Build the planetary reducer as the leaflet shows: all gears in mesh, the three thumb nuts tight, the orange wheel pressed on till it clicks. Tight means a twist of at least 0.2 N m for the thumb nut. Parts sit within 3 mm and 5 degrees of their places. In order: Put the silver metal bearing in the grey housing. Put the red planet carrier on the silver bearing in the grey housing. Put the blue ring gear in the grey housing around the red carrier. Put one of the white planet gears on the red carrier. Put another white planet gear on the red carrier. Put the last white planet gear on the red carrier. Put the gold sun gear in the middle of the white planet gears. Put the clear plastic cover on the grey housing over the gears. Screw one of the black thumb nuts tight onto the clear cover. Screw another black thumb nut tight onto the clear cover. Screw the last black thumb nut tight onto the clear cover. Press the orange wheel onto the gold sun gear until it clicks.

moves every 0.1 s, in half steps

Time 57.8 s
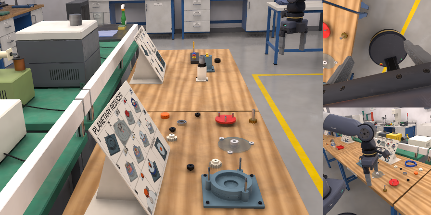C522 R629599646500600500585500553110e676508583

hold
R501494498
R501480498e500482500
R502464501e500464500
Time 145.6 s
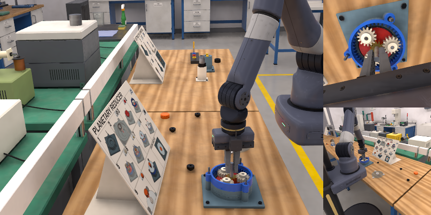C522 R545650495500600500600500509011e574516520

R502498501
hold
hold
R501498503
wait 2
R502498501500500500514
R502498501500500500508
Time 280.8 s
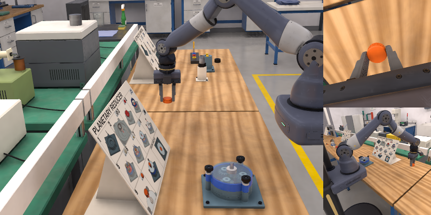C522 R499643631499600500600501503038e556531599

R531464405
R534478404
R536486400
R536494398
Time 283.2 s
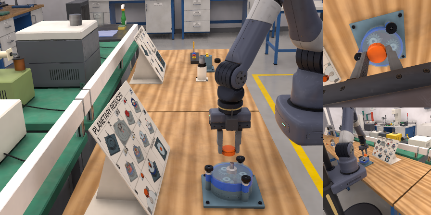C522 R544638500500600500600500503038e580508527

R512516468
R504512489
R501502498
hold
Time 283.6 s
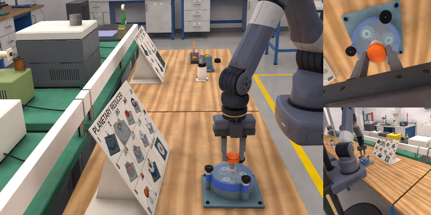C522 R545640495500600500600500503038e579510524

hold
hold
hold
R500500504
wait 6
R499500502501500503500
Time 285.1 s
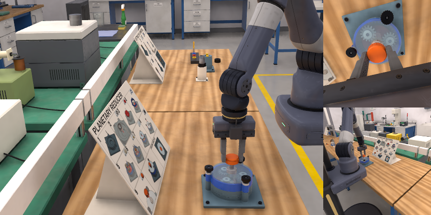C522 R545642496499600500600501503038e578510523

R501510503
R501510503
R501510503
R501510503
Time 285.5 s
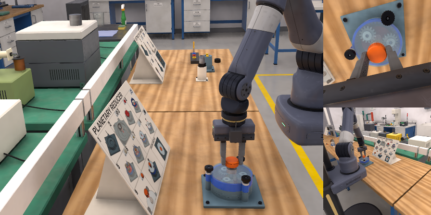C522 R545644496499600500600501503038e577512522

R501510503
R499508502
hold
R501508503
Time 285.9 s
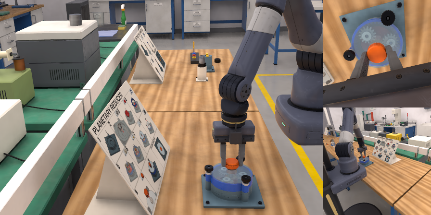C522 R545645496499600500600501503038e576512522

hold
R499500502
hold
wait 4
R501500503500500500514
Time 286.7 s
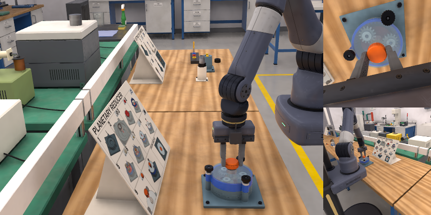C522 R545645496500600500600500503038e576512522

R501500503500500500512
hold
hold
R501490503
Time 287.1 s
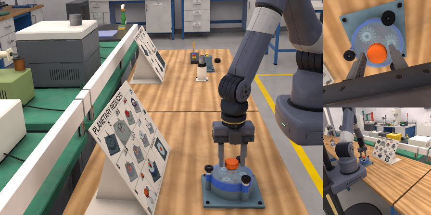C522 R545645496500600500600500503050e576513522

R501470503
R502446504500500500520
R513426510
R525418520
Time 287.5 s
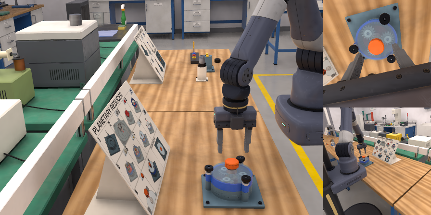C522 R547632497500600500600500503069e583506527

R542426535
R554440546
R557454548
R552466542
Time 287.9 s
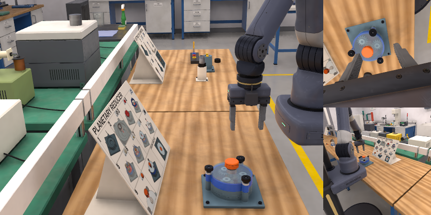C522 R556621505499600500600501503070e597496539

R539476533
R524486522
R512494512
hold
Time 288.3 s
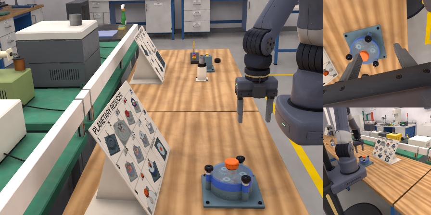C522 R563617510499600500600501503070e603493544

hold
hold
hold
hold
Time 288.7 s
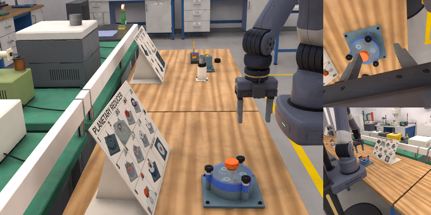C522 R562617510500600500600500503070e603493544

hold
hold
hold
hold
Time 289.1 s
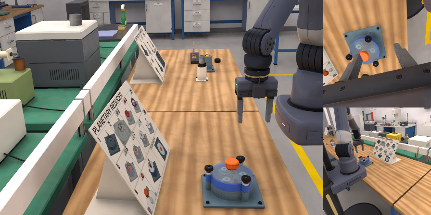C522 R562617510500600500600500503070e603493544

done
